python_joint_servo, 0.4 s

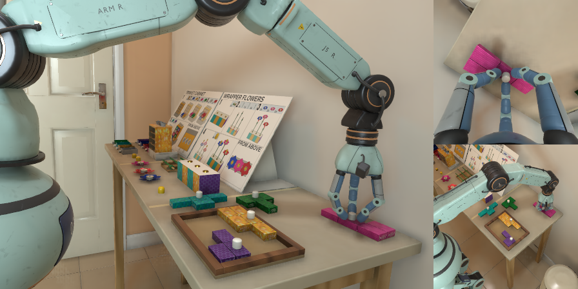R joints 14 58 59 2 55 -121, 619 -163 32, 0 0 -100, -27 96 0, 21, tips 0 -18 147, 17 10 146, -16 10 147. Torso joints 280. Base. Camera 82 -620 285, 41 89 -18, 91 -41 4
arm.servo_j([0.247, 1.012, 1.032, 0.039, 0.966, -2.109])
arm.gripper.move(0.021)
arm.move_thumb(0.000, -0.018, 0.147)
arm.move_index(0.017, 0.010, 0.146)
arm.move_middle(-0.016, 0.010, 0.147)
torso.move(0.280)
base.move(0.000, 0.000, 0.000)

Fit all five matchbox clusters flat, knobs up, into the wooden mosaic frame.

arm.servo_j([0.247, 1.012, 1.030, 0.039, 0.968, -2.109])
arm.gripper.move(0.009)
arm.move_thumb(0.000, -0.011, 0.143)
arm.move_index(0.007, 0.004, 0.142)
arm.move_middle(-0.007, 0.004, 0.142)
